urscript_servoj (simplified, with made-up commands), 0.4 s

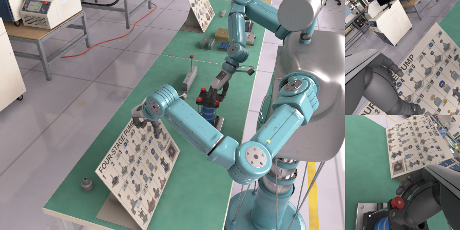R joints 117 26 -122 136 45 -45 78, 338 -19 991, 0 -1 -100, 60 80 0, 30, tips 14 24 124, 24 70 125, 7 70 125. L joints 64 70 -37 96 88 -76 2, 506 386 1108, -5 -13 -99, -94 34 0, 44, tips 15 -6 124, 15 -87 125, 6 -44 74. Torso joints 338. Base. Camera 191 1106 1783, 24 -75 -62, -95 -30 0
right: servoj([2.0350, 0.4581, -2.1313, 2.3815, 0.7856, -0.7933, 1.3660])
right: rq_move(174)
right: set_thumb([0.014, 0.024, 0.124])
right: set_index([0.024, 0.070, 0.125])
right: set_middle([0.007, 0.070, 0.125])
left: servoj([1.1096, 1.2206, -0.6382, 1.6711, 1.5404, -1.3337, 0.0389])
left: rq_move(137)
left: set_thumb([0.015, -0.006, 0.124])
left: set_index([0.015, -0.087, 0.125])
left: set_middle([0.006, -0.044, 0.074])
set_torso([0.338])
set_base([0.000, 0.000, 0.0000])

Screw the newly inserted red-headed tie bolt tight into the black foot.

right: servoj([2.1806, 0.4128, -2.3174, 2.2701, 0.9577, -0.3498, 0.9454])
right: set_thumb([0.015, 0.024, 0.124])
left: servoj([1.1179, 1.2193, -0.6366, 1.6727, 1.5398, -1.3424, 0.0427])
left: rq_move(138)
left: set_middle([0.006, -0.043, 0.074])
set_torso([0.335])
set_base([0.000, 0.000, 0.0002])
